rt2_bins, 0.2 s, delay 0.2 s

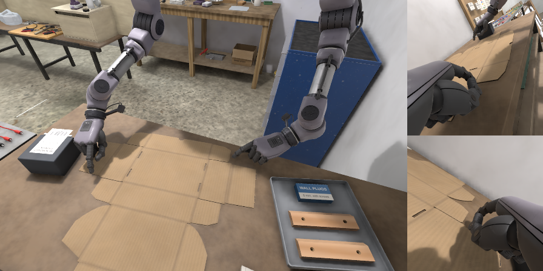R 403 -219 20, 24 23 -94, 93 24 29, 0, tips 33 78 95, 26 110 121, 5 40 64, -11 37 59, -27 36 54. L 161 235 5, 9 -34 -94, -68 67 -31, 0, tips 33 -78 94, 26 -110 121, 5 -40 64, -11 -38 59, -27 -36 54. Base. Camera 660 284 561, -66 -31 -69, -43 90 1

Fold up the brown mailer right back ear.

0 128 128 128 128 128 128 255 128 128 128 128 128 128 128 128 128 128 128 128 128 128 128 128 128 128 128 128 128 255 128 128 128 128 128 128 128 128 128 128 128 128 128 128 128 128 128 128
